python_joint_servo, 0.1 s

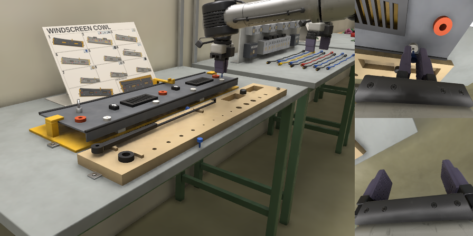R joints 66 54 -66 123 81 -101 65, 430 -241 153, 0 0 -100, 0 -100 0, 94. L joints 78 27 -89 79 80 -84 67, 603 144 71, 0 0 -100, 25 -97 0, 13. Torso joints 372. Base. Camera -349 1081 344, 75 -57 -34, -60 -80 2
right.servo_j([1.158, 0.938, -1.152, 2.148, 1.408, -1.767, 1.141])
right.gripper.move(0.094)
left.servo_j([1.364, 0.478, -1.547, 1.378, 1.403, -1.466, 1.164])
left.gripper.move(0.013)
torso.move(0.372)
base.move(0.000, 0.000, 0.000)

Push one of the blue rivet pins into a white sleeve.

left.servo_j([1.362, 0.478, -1.548, 1.379, 1.402, -1.465, 1.165])
left.gripper.move(0.000)
